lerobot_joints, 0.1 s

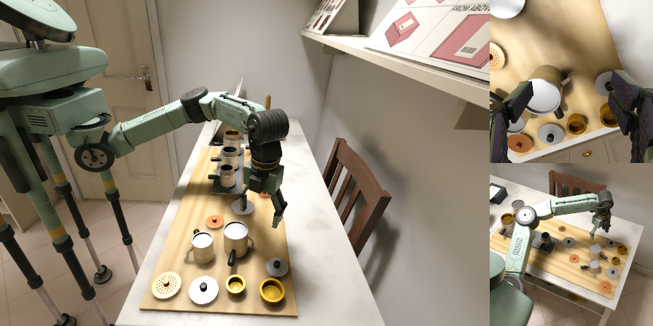R joints -29 111 87 80 -111 -97 57, 778 -125 138, -1 0 -100, 95 -32 -1, 87. Torso joints 557. Base. Camera 809 -613 584, -13 85 -52, 99 17 3
{"j1.pos": -29.5, "j2.pos": 111.5, "j3.pos": 86.7, "j4.pos": 79.6, "j5.pos": -110.9, "j6.pos": -97.3, "j7.pos": 56.6, "grip.pos": 73, "t1.pos": 556.8, "forward.pos": 0.0, "left.pos": 0.0, "turn_left.pos": 0.0}

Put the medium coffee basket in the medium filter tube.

{"j1.pos": -20.9, "j2.pos": 110.5, "j3.pos": 89.3, "j4.pos": 72.2, "j5.pos": -109.4, "j6.pos": -96.7, "j7.pos": 56.0, "grip.pos": 73, "t1.pos": 556.5, "forward.pos": -0.1, "left.pos": -0.1, "turn_left.pos": 0.0}
